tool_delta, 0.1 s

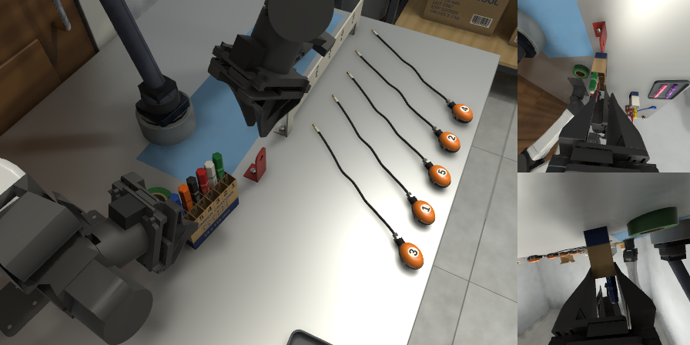R -117 508 277, 57 38 73, -79 -1 62, 34. L -7 415 373, -42 84 -34, 66 2 -75, 23. Camera 571, -2 82 58, 100 2 0

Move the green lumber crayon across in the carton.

R500500500500500500499 L525515472500500500499
